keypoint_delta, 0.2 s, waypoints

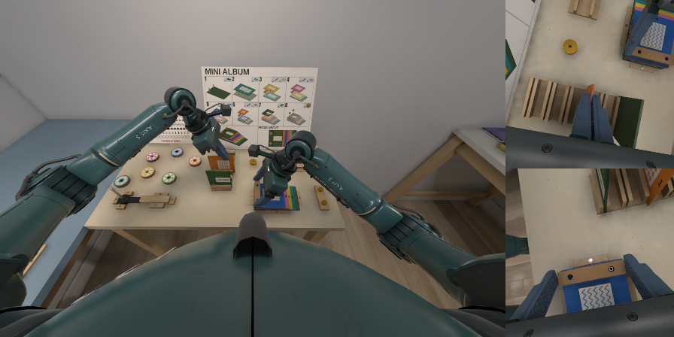R 15 449 287, -46 89 0, 0 0 100, 88. L -91 399 391, 41 91 0, 0 0 -100, 1. Base. Head 0 50. Camera 1294, 0 76 64, 100 0 0

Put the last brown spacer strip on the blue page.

R500505500500500506500500494 L500500500500499504500499495 E501500
